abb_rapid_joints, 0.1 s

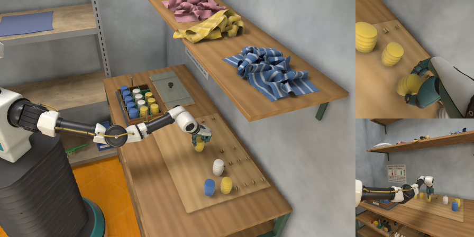R joints 45 59 43 46 -63 -9, 444 -765 67, 0 0 -100, 86 -51 0, 44, tips 15 15 124, 24 75 125, 6 72 125, -10 41 58, -21 41 52. Torso joints 319. Base. Camera -552 -1086 1116, 69 31 -65, 41 -91 0
MoveAbsJ [45.1,58.7,43.1,45.7,-63.5,-9.2], vmax, fine, tool0;
g_MoveTo 43.9;
Set_thumb [15.2,14.8,124.4];
Set_index [24.0,75.1,125.4];
Set_middle [5.8,72.2,125.2];
Set_ring [-9.5,40.8,57.7];
Set_little [-21.4,40.8,52.3];
Set_torso [319.5];
Set_base [0.0,0.0,0.0];

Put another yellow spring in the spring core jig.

MoveAbsJ [45.6,60.0,46.1,45.6,-66.5,-7.6], vmax, fine, tool0;
g_MoveTo 29.0;
Set_thumb [16.1,30.8,122.4];
Set_index [23.0,66.5,123.7];
Set_middle [5.8,64.7,123.1];
Set_ring [-10.5,41.7,55.9];
Set_little [-21.1,40.9,52.2];
Set_base [-0.1,0.1,0.0];
